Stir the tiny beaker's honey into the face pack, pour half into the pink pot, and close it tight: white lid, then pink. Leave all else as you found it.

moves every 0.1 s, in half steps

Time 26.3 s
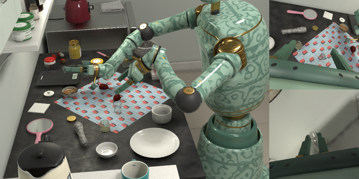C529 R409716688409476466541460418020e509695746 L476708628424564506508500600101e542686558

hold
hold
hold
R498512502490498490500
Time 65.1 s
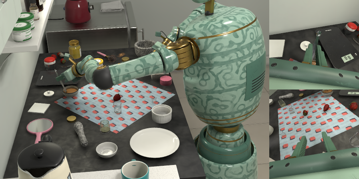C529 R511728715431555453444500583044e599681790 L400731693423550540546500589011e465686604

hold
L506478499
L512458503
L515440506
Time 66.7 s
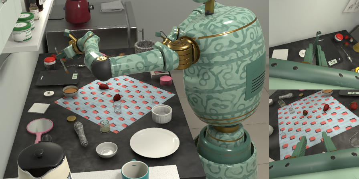C529 R511728715431555453444500583044e599681790 L404702694423550540546500589011e465675602

B500499505
B500496516
B501493528
B501491539
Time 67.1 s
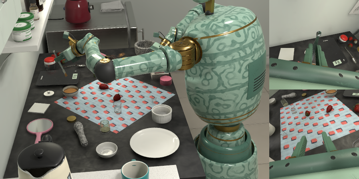C529 R509728711434555449439500580044e594681791 L403702684421550535541500591011e468675597

B501488549
B501486558
B502484567
B502483572
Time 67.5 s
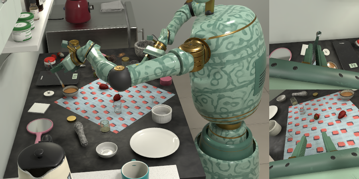C529 R503728699444555438426500568044e574681793 L403702654416550521524500597011e482675581

B502482577
B502481580
B502481580
B502481579
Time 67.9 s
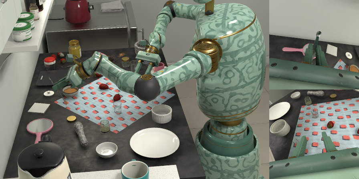C529 R499728682460555427412500548044e546681790 L413702614413550501501500600011e506675562

B503482575
B502483571
B502485564
B501487557
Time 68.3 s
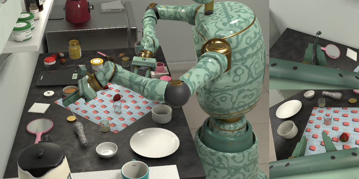C529 R499728667475555420405500530044e522681781 L428702583415550483481500598011e530675551

B501489547
B501491536
B501494524
B500497513
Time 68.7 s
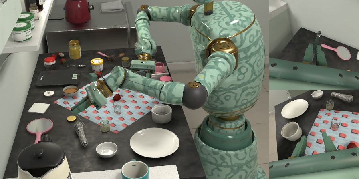C529 R499728660483555418402500520044e510681775 L437702570417550475471500596011e544675546

hold
hold
hold
hold
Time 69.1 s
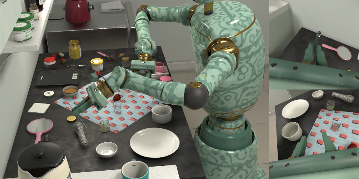C529 R500728659483555418402500520044e509681775 L437702569417550475471500596011e545675546

hold
R498498502500502500505
R473500508500510500500
R447500518500520502514
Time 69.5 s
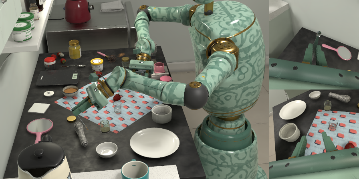C529 R496728661479555419403500525044e510681775 L437702569417550475471500596011e545675546

R422500525500530502500
R406500532498536502524
R393500537498540502500
R386500541500544502510
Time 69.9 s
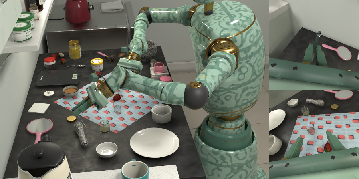C529 R475729668458554427413500550078e512684777 L437702569417550475471500596011e545675546

R386502541500546502500
R388502540500546502509
R390500540500544502500
R397498538499540504508
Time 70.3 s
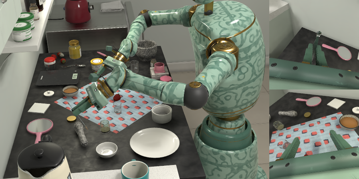C529 R451729676437554444433500574095e511688775 L437702569417550475471500596011e545675546

R408500534499538504500
R414500534500536502506
R423498532500532502500
R428498529500530502505
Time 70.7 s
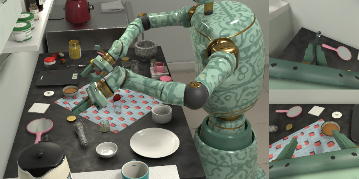C529 R433730684425553461454500589106e508690769 L437702569417550475471500596011e545675546

R437498524500526502500
R446500520500524502504
R452500520500522502500
R457498517500518502500
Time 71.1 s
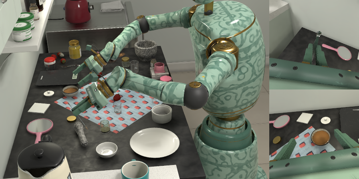C529 R421730688419552474469500595110e506691763 L437702569417550475471500596011e545675546

R475496509
R493498503500504500500
hold
R502498500
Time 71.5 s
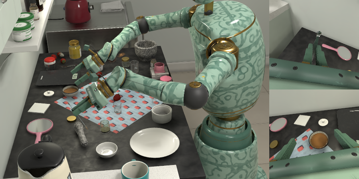C529 R419730689418552476472500596110e505691761 L437702569417550475471500596011e545675546

R500502500
R493516503
R485532505
R481544504
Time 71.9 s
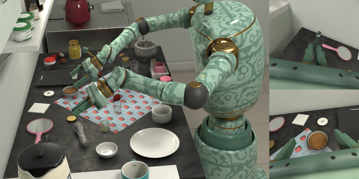C529 R417735690418552476472500596110e505693760 L437702569417550475471500596011e545675546

R481548502
R482544500502500502500
R482538498
R484532496
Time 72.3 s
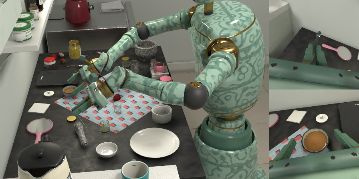C529 R412744690418552477472500596110e505698755 L437702569417550475471500596011e545675546

R487526495
R491522496
R495518497
R496508499
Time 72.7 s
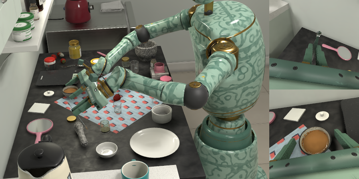C529 R410749689418552477472500596110e505700751 L437702569417550475471500596011e545675546

hold
R502498500
R502498500500500500460
hold
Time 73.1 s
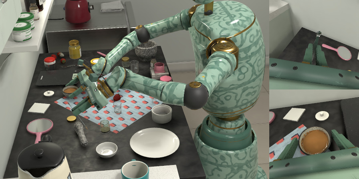C529 R410749689418552477472499596082e505700751 L437702569417550475471500596011e545675546

hold
hold
hold
hold
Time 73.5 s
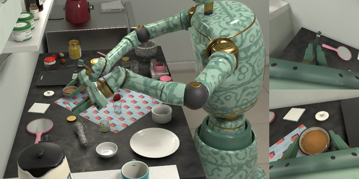C529 R410749689418552477472499596081e505700751 L437702569417550475471500596011e545675546

R502476500 L502478500
R502454500 L502456500
R500432502 L502448500
R500426502 L502456500
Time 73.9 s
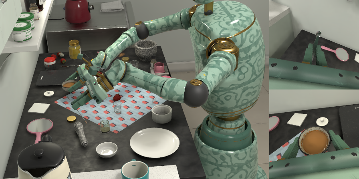C529 R410739689418552477472500596081e504696753 L437694569417550475471500596011e545673546

R500422500 L500474500
R502428500
R500436500
R500442500 L502498500
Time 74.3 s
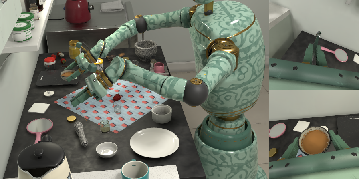C529 R410724689418552477472499596081e503688756 L437692569417550475471500596011e545672546

R500450500
R502458500
R502474500
hold
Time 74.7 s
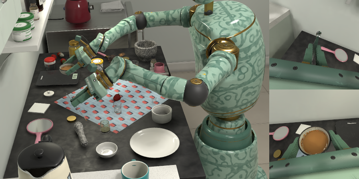C529 R410718689418552477472499596081e502684757 L437692569417550475471500596011e545672546

hold
hold
hold
hold
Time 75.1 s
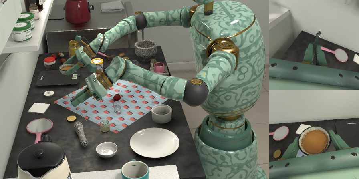C529 R410718689418552477472499596081e502684757 L437692569417550475471500596011e545672546

L502498498
hold
hold
hold
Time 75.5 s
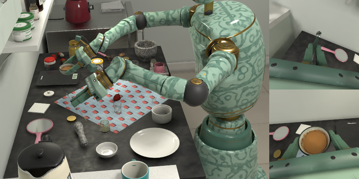C529 R410718689418552477472499596081e502684757 L437692569417550475471500596011e545672546

L502498500 B498501500
B492504501
B482509501
B473514502
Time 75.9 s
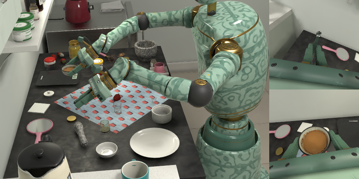C529 R415718686418552476472500596081e506684755 L442692566417550474471501596011e549672545

B465519502
B458522503
B452525503
B447527503
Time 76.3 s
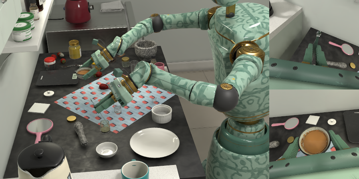C529 R435718676418552476471500596081e523684746 L463692556417550474470500595011e568672536

B445529503
B443529504
B444529504
B446528503
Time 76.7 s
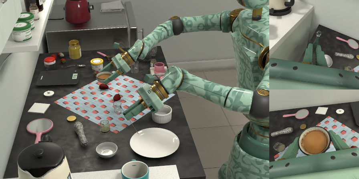C529 R460717663418552475470499595081e547684734 L489692544418550473469500595011e594672525

B452525503
B457522503
B463519502
B471515501
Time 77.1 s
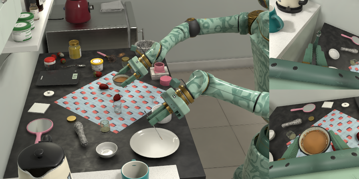C529 R478717654418552474470499595081e565684726 L508692535418550472468500595011e614672516

B481510501
B490505501
hold
hold
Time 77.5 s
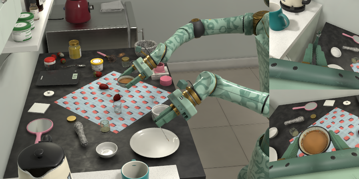C529 R481718652419552474469499595081e571684723 L512692533418550472468500595011e620672514

hold
hold
R519500525501504496500
R539504552499510494500
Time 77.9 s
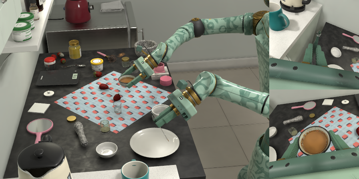C529 R484718656419553476471500596081e571684725 L512692533418550472468500595011e620672514

R555506574500516490500
R563508584501518488500
R567508591501518486500
R568510596501520486500
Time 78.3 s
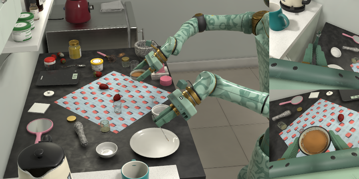C529 R497720674421560486484501599081e577683740 L512692533418550472468500595011e620672514

R570510596501520486500
R570510596499520485500
R570508596499520485500
R570508596501520486500
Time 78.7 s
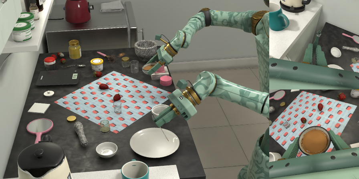C529 R511722694426567497498503600081e588682756 L512692533418550472468500595011e620672514

R569508592501520486500
R568508589501518486500
R563508582501518486500
R558508577501516488500
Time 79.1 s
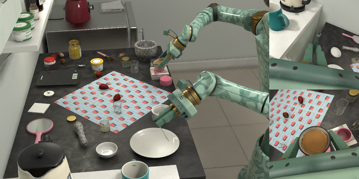C529 R525724711433574506511502599081e600679767 L512692533418550472468500595011e620672514

R552506569500514490500
R547504562500514490500
R541504555502512492500
R536504547502510492500
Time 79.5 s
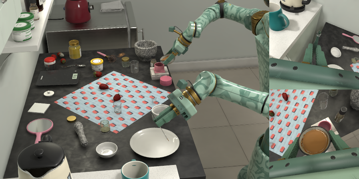C529 R534725724438578512519500598081e611678774 L512692533418550472468500595011e620672514

R534504541499508494500
R529502535499508494500
R517500522
hold
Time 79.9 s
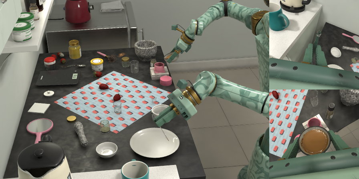C529 R539726730442580514524500597081e618676777 L512692533418550472468500595011e620672514

hold
hold
R502498500
hold
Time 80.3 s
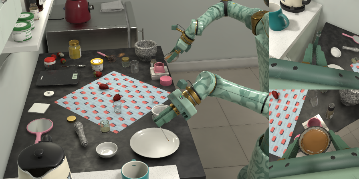C529 R539726730442580515524500597081e618676777 L512692533418550472468500595011e620672514

hold
hold
hold
hold
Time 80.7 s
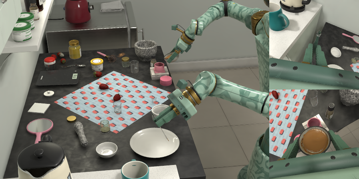C529 R539726730442580515524500597081e618676777 L512692533418550472468500595011e620672514

hold
hold
hold
hold
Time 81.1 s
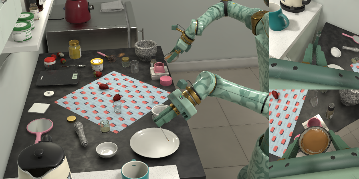C529 R539726730442580515524500597081e618676777 L512692533418550472468500595011e620672514

R491504504498500491500
R482508508496500483500
R477510509495500478500
R479510510497500479500
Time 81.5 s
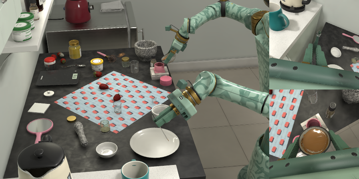C529 R535728732452587512524499597081e614677775 L512692533418550472468500595011e620672514

R486506507497500479500
R491504504495502478500e474490488
R495502503495502478500
R496500501495500478500
